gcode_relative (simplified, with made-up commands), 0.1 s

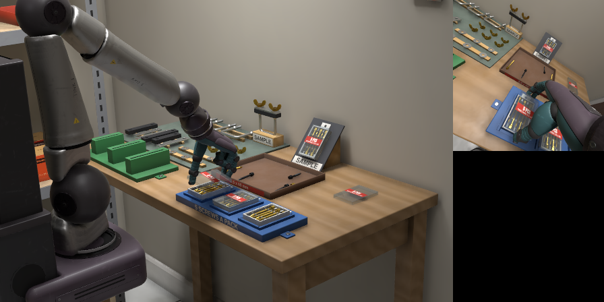R 422 53 63, -6 15 -99, 100 -2 -7, 84, tips 15 -6 124, 24 92 125, 6 93 125, -10 43 55, -22 41 51. Base. Camera -537 -1192 653, 60 74 -32, 77 -64 -4

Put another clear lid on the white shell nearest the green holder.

G91 G1 X0.3 Y-0.1 Z-2.2 A-0.1 B0.6 C0.0 S69.1
